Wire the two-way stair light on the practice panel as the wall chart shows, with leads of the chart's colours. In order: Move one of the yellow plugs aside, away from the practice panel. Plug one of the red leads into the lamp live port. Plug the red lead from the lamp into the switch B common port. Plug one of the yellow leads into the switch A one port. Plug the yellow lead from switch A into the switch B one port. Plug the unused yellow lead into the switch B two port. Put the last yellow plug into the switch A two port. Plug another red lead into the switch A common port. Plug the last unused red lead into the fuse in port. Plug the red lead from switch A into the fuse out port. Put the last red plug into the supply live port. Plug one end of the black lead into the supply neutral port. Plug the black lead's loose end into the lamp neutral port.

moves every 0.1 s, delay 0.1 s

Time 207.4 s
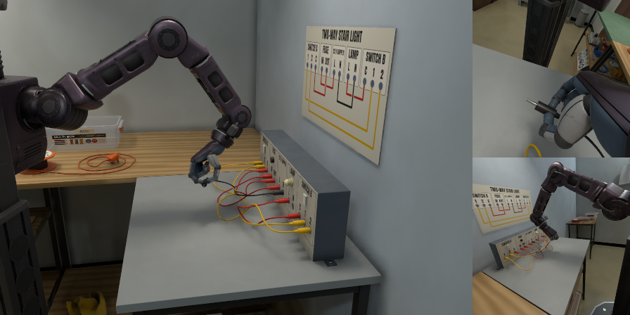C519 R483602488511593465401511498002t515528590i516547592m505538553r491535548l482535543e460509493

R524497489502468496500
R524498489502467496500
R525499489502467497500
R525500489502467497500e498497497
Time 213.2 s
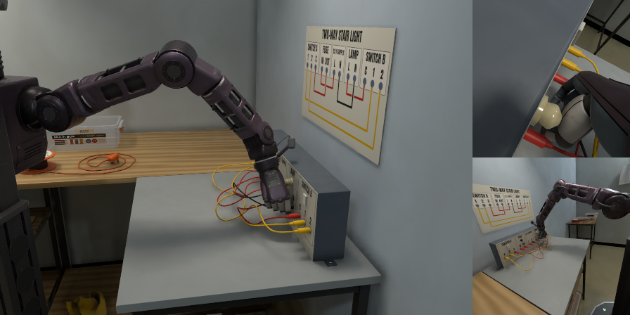C519 R534615478526590534516531406001t513530590i515548592m505538553r491536547l482535543e468523475

Rt500496500i499504500
Rt500495500i499507499m500499502r500500501l500500501
Rt501495500i499507499m500500505r500497503l500499503
Rt501498500i499506499m500500505r500498505
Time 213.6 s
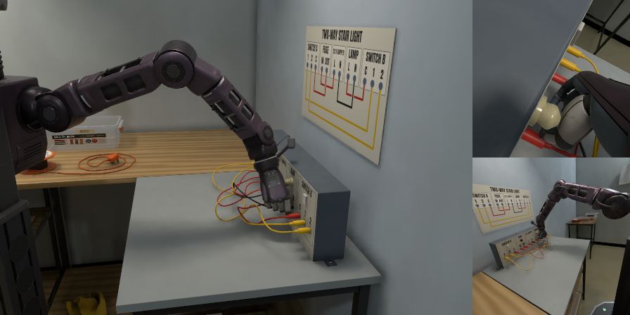C519 R533615478526590534516531406007t513525590i515551592m505538553r491536547l482535543e468523475

Rt501500500i499505500m500500505r500499503l501498504
R499498498i499505500m500499504r500500502l500500503
R498497497m500499504r500500502
R495493496i499504501l500500501
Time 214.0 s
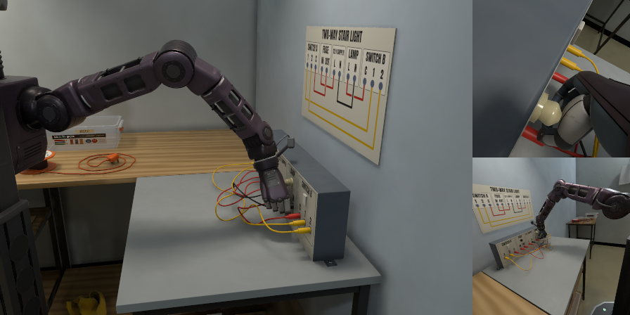C519 R533614479526591534516531406010t514523590i515555591m505537559r491534551l482533547e468523475

R492489495m500500502r500500502l501500501
R485483494i500500501r500500502
R477478492i500497500
R469473491t500498500i500499500r500500502l500500501
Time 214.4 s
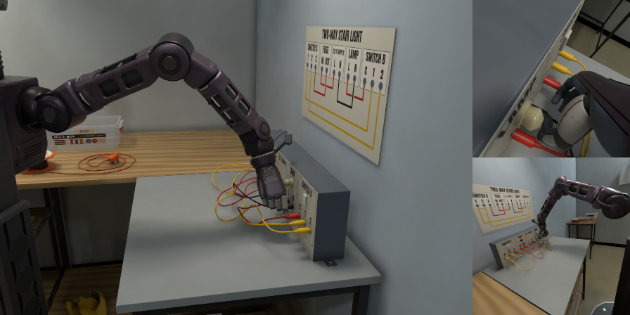C519 R529609476526590534516531406012t514523590i514558592m505537562r492533554l482534549e463514474

R462470491
R461470493
R464471495l500499500
R472477496
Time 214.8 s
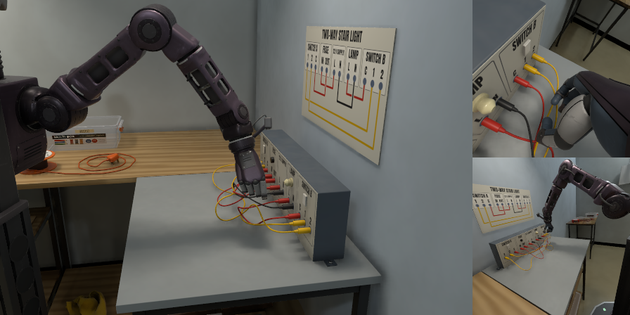C519 R516599472526590534516531406013t514522590i514557592m505537562r492533555l482533550e455502474

R481484497
R490492499
hold
R499499501
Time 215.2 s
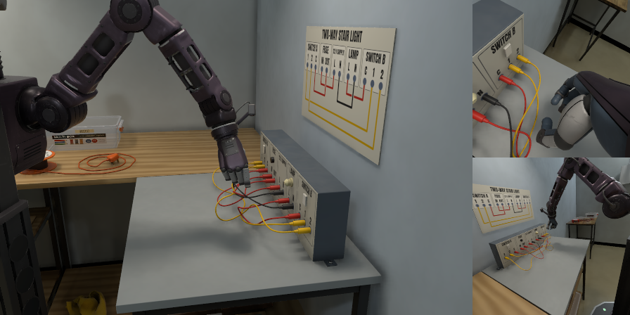C519 R508592471526590534516531406013t514522590i514558592m505537562r492533556l482533550e448495474

hold
R499499501
hold
hold
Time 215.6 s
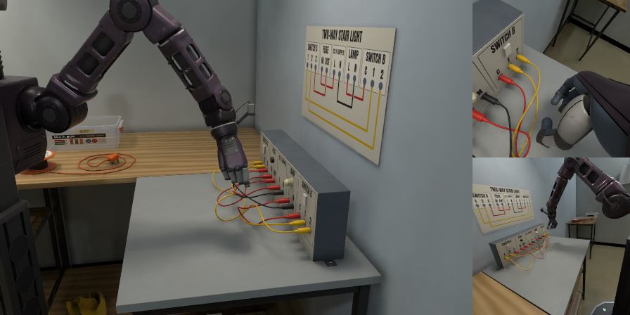C519 R508592471526590534516531406013t514522590i514558592m505537562r492533556l482533550e447494473

hold
hold
hold
hold
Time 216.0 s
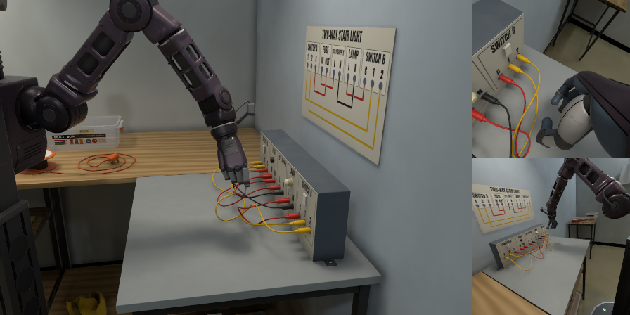C519 R508592471526590534516531406013t514522590i514558592m505537562r492533556l482533550e447494474

hold
hold
hold
hold
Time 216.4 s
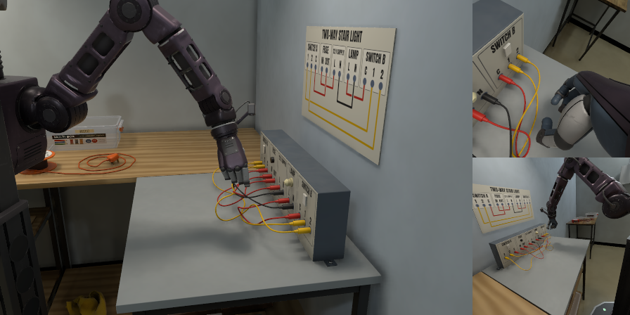C519 R508592471526590534516531406013t514522590i514558592m505537562r492533556l482533550e447494474

done
